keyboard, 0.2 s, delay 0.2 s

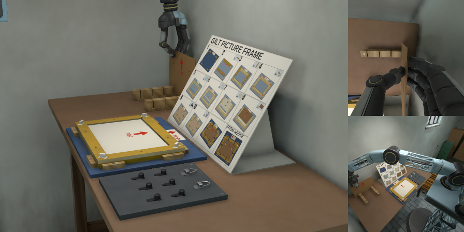R 7 357 1946, 11 99 5, 92 -12 36, 0, tips 0 -12 175, 30 8 178, 0 9 178, -30 9 177. Base. Camera 538, 0 31 95, 100 0 0

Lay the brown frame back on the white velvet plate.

> a6 r20 s6
